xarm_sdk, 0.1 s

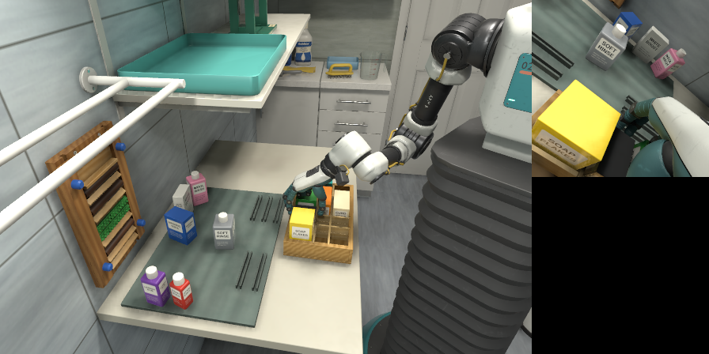R 307 -369 81, 0 -1 -100, 60 -80 1, 67, tips 15 6 124, 24 88 126, 6 88 125, -10 41 61, -21 40 55. Base. Camera 908 160 696, -55 -64 -54, -75 67 -2
arm.set_servo_cartesian([307.0, -369.2, 80.9, 179.6, 0.6, 37.2])
arm.set_gripper_position(592)
arm.move_thumb(15.1, 5.7, 124.5)
arm.move_index(24.0, 87.6, 125.8)
arm.move_middle(5.9, 87.5, 125.5)
arm.move_ring(-9.7, 41.2, 60.9)
arm.move_little(-21.4, 39.8, 55.3)
base.move(0.0, 0.0, 0.0)

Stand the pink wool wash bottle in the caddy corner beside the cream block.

arm.set_servo_cartesian([308.2, -370.9, 103.4, 179.6, 0.6, 37.2])
arm.set_gripper_position(550)
arm.move_thumb(15.1, 12.1, 124.5)
arm.move_index(24.0, 82.5, 125.8)
arm.move_middle(5.8, 81.3, 125.5)
arm.move_ring(-9.8, 40.3, 64.2)
arm.move_little(-21.6, 39.4, 57.9)
base.move(0.1, 0.1, 0.0)
